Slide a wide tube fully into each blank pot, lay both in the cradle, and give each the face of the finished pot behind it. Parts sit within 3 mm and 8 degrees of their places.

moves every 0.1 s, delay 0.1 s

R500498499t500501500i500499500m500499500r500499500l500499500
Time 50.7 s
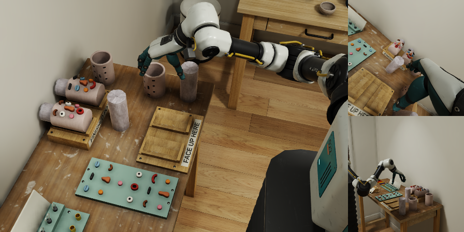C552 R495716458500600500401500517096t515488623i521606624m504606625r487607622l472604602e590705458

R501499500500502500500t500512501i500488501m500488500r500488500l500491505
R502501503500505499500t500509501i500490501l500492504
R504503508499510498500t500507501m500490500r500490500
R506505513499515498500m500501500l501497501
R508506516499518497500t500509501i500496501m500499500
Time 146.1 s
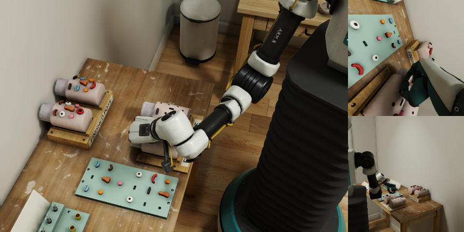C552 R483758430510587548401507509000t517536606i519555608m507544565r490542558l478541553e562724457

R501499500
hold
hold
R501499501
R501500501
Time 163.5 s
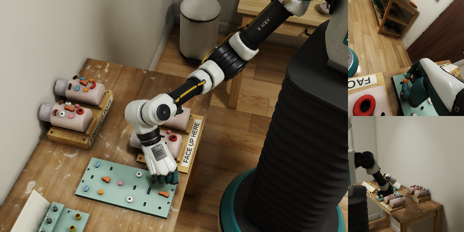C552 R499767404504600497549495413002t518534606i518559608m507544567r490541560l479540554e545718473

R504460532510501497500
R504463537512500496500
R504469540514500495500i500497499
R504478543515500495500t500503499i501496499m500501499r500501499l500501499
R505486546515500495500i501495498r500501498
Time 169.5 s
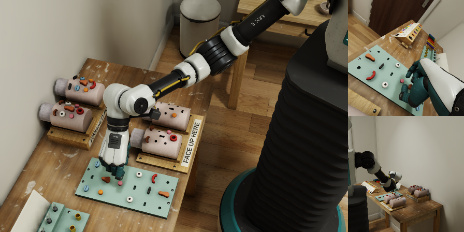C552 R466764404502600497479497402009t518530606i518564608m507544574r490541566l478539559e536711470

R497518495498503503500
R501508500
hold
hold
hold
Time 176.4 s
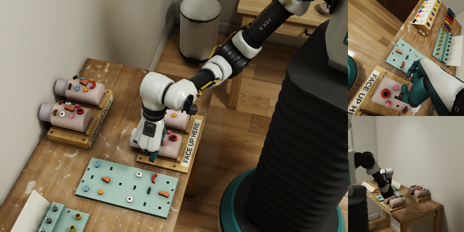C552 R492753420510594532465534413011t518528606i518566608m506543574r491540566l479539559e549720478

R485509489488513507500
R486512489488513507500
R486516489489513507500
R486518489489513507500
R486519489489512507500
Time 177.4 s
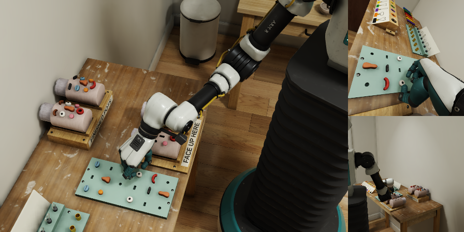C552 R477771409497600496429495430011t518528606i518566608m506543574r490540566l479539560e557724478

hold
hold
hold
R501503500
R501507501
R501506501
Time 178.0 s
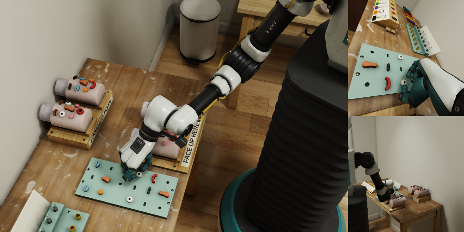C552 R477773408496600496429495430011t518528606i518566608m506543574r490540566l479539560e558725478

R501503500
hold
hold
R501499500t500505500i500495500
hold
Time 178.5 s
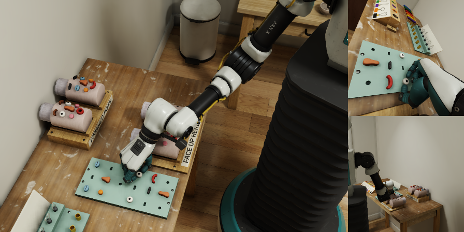C552 R477776409496600496429495430011t518528606i518566608m506543574r490540566l479539560e558725477

Ri500495500
Rt500499500i500499500
Rt500499499i500498498m500500499r500500499l500500499
Rt500501499i501496498m500500497r500500497l500500497
Rt500502499m500500497
Rt500503499m500500497r500500497l501500497
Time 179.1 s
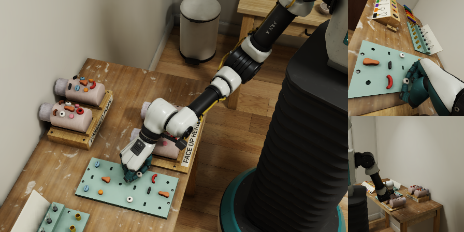C552 R477776409496600496429495430006t518531606i518561607m506543572r491540564l479539558e558725477

Rt500503499i500496499m500500497r499500497
R501495500m500500497l500501498
R501491500t500503499m500500497r500500497l500500498
R501488500m500500497l500500498
R502486501
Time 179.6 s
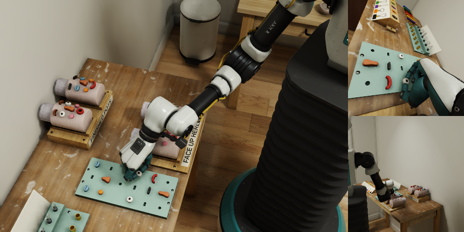C552 R477774409496600496429494430005t518532606i518561608m506543567r490540560l479540554e558725478

R504480504504500499500m500501498r500501498l500501499
R507474508508500497500
R510470512513500496500
R513470515516500495500r499501499l500501499
R514473516517500495500
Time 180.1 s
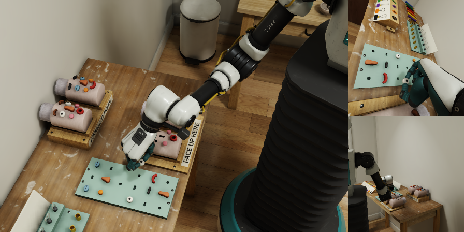C552 R480762413500600510428507430005t518532606i518561608m506544565r490541558l478541553e556724479

R514478517517499495500
R514483517518499495500
R513488517517500495500
R512495515514500495500
R510501514510500497500
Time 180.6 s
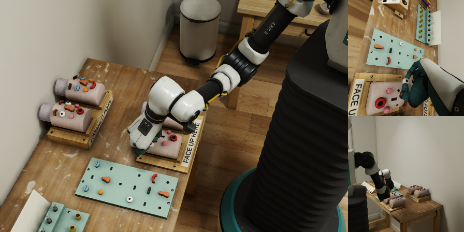C552 R487753423508592538430533436005t518532606i518561608m506544565r490542557l478542552e555723473

R506505510506500498500
R504506506
R502504503
hold
hold
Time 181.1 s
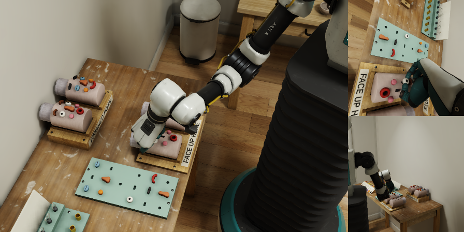C552 R489756428511589545432539439005t518532606i518561608m506544565r490542557l478542552e556724473

hold
R502499499
R502501500
R502502501499500500500
R502502502
R502502502
hold
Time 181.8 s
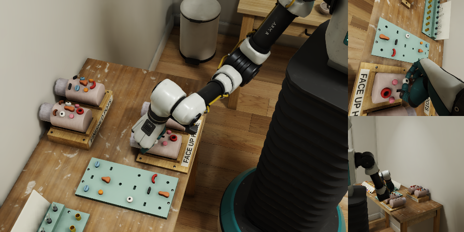C552 R490757428511589544432539438005t518532606i518561608m506544565r490542557l478542552e556724474

hold
R501499500
hold
hold
R501499500
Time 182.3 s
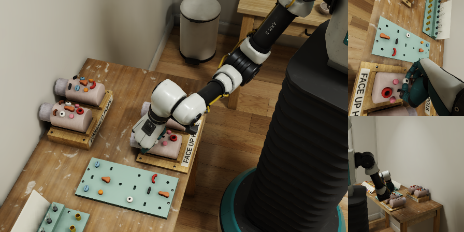C552 R490758428511589544432539438005t518532606i518561608m506544565r490542557l478542552e557724474

R501500501
R501500500
R500499499i501497499
Rt500501500i500499500
Rt500499500i500501500
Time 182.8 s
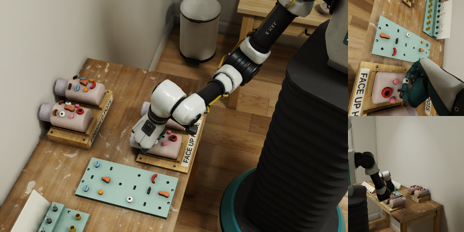C552 R490758428511589544432539438005t518532606i518561608m506544565r490542557l478542552e557724474

Rt500496501i499503499
Rt500496500i500504499
hold
R501498499i500502500m500500502r500500502l500500502
R501494498m500499505l500499504
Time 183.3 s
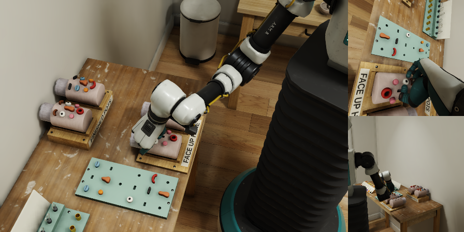C552 R489758428511589544432539438012t518528606i518565607m506544565r490542557l478542552e557724474

R500491495m500500506r500499506
R499488493500500501500m500500506r500500504l501498503
R499488492500502501500t500505500i500495500m500500505r500499506l501498504
R500490491498506502500
R500494489496510504500
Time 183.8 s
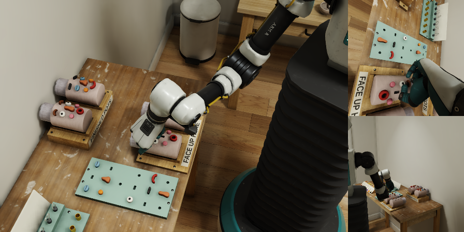C552 R489754425511589543430538439008t518530607i518563608m506544573r490541565l478539558e556724471

R500500489495513506500t500501499i500499499m500500499r501500500
R500505490494515506500t500501500i500499500m500500501
R501507491494516506500t500499499i500498499m500500499
R501507490494517507500t500501500i500499500m500500501r499500500
R501507490494517507500i500499500m500500499r499500500
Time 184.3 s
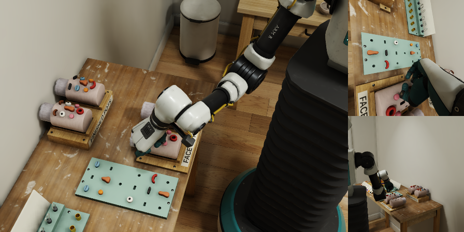C552 R488756420511594531413525457004t518533606i518560607m506543574r491540566l479539559e560725467

R502507490494516507500t500500501i500501501m500500501
R502507491494516506500
R502508491494516506500
R501508491494517507500
R501507490494517507500i500499500
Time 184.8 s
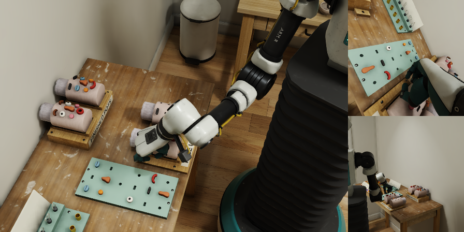C552 R488761414508598518402511483004t518533607i518561608m506543574r490540566l479539559e566727463

R501507490494516506500
R501507490494516506500
R502507490494517507500
R502508490494516507500
R502511492495514506500
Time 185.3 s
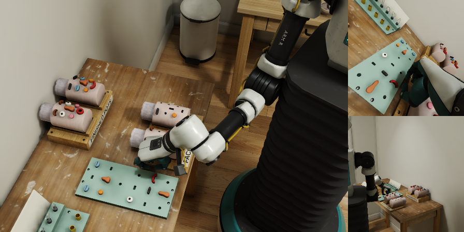C552 R488766408499600506401499513004t517533607i518561608m506543574r490540566l479539559e572727457

R501513494496511504500t500501500
R501513497498506502500
R501511499499502501500
R501506500
hold
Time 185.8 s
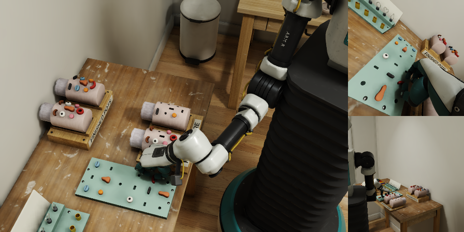C552 R488773406495600501404495527003t518533607i518561608m506543574r490540566l479539559e574727454

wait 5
R502498501
hold
hold
hold
R501503499
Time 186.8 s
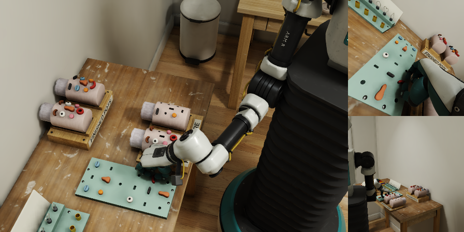C552 R488773406495600501404495526003t518534607i518561608m506543574r490540566l479539559e574727454

R501508500500499500500
R501507500
R500503500
R500500500
hold
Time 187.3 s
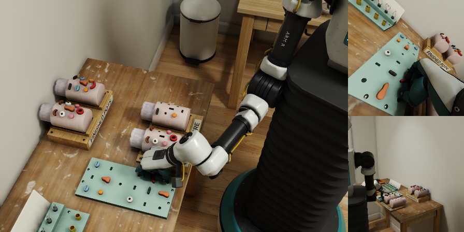C552 R488776406495600501403495525003t517534607i518561608m506543574r490540566l479539559e574727454

hold
Rt500504500i500495500
hold
R501499500i501495500
Rt500498499i500499499
